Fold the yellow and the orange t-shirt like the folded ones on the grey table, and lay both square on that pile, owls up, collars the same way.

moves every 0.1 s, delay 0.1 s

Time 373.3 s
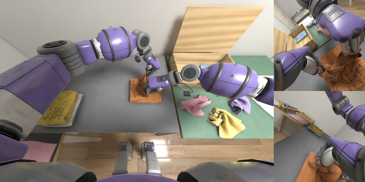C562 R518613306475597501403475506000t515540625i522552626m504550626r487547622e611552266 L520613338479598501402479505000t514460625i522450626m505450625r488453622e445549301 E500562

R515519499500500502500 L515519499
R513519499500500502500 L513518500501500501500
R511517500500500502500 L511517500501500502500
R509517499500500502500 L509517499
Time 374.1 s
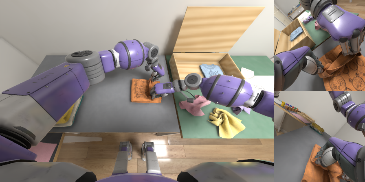C562 R527627305470595501405470505000t515540625i522552626m504550626r487547622e612558259 L529627337475597501403475505000t514460625i522450626m505450625r488453622e460555299 E500562

hold
hold
hold
hold
hold
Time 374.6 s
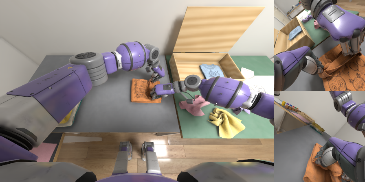C562 R528629305469595502405469505000t515540625i522552626m504550626r487547622e611559258 L529629338474597501403474505000t514460625i522450626m505450625r488453622e463556298 E500562

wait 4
Rt504530485i497482491m501490494r500501500 Lt505466484i497519491m500507496r500498500
R500500500499500499500t502513494i498497498m500503498r499511501 L501500500500500499500t503485493i498504498m499495499r499492501
R500500500499500498500t500487500i499515501m500517501r499522501 L501500500500500498500t501513499i500481501m499479501r499475501
R500499500500500497500t500473501i500524500m500526501r500528500 L500500500500500498500t502523500i500472500m500476501r500474500
R500499500500500497500t500470501i500523499m501521500 L500500500500500498500t502529500i500477499m501483500
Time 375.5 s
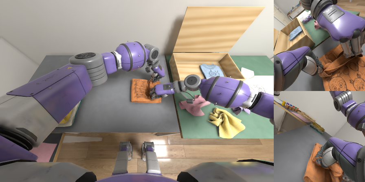C562 R528629305471596502405471506001t515540623i521557626m503556626r486558623e611559259 L530629338476597501403475505001t514459623i521445626m504442625r487443623e462557298 E500562

R501500500500500497500t500484500m501513498r501512499 L501499500500500497500t500517500i500487499m500489500r501490499
R501500500500500497500t500496499i500505499e500495505 L501499500500500497500i500496499m500494500r500494499
R500500500500500497500i500501500e500494505 L500500500500500498500t500501500r500496500
R500499500500500497500t500501500m500501500 L500500500500500498500r500498500
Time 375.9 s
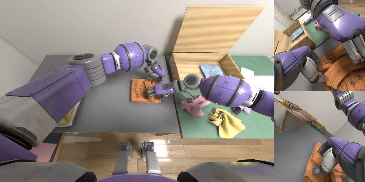C562 R528629305475597502403475505050t515514624i521580625m504578625r487580622e612557260 L530629338479598501402479505050t515486624i521421626m504422626r488422622e461557298 E500562

L500500501500500498500
R500500500500500498500 L500500500500500498500
R500499500499500498500 L500499500500500498500
R501496500499500497500 L501497499e496497502
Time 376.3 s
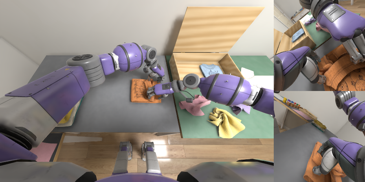C562 R528629305478598502403478506050t515514624i521580626m504579625r487580622e612556261 L530629338482598501402482505050t515486624i521421625m504421626r487420622e460558298 E500562

R502493500500500497500 L502493499499500498500e496495503
R502490500500500496500 L502490500500500498500
R502488499500500496500 L503487500500500497500
R504487500500500496500 L504487500500500497500
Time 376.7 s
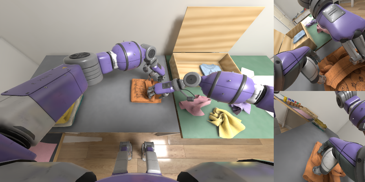C562 R529626305482598501402482506050t515514624i521580626m504579625r487580622e612554262 L531626337484599501401484505050t515486624i521421625m504421626r487420622e458557299 E500562

R505486500500500496500 L505486500499500497500
R506486500 L506486500
R507487499 L507487500
R508487499 L508487500
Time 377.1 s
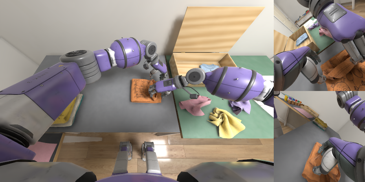C562 R531621305488599501401488506050t515514624i521580626m504579625r487580622e614550262 L533621337488599500401488505050t515486624i521421625m504421626r487420622e457555299 E500562

R508488499 L508488499
R507491499 L507491500
R505493500 L505493500
R503496501
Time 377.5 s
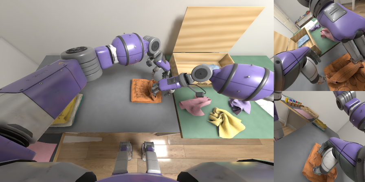C562 R534616305488599501401487506050t515514624i521580626m504579625r487580622e616547260 L536616337488599500401488505050t515486624i521421625m504421626r487420622e458553300 E500562

L501498500
hold
hold
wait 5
R497500500499500498500 L497500499500500499500
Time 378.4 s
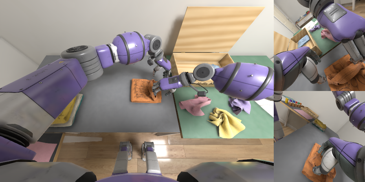C562 R535615305487599501401487506050t515514624i521580626m504579625r487580622e617546259 L537615337488599500401488505050t515486624i521421625m504421626r487420622e459552300 E500562

R493500500499500496500 L493500499500500497500
R489500500500499495500 L489500499500500495500
R487500500500499494500 L488501499500500494500
R486500500499500493500 L487501498500500493500
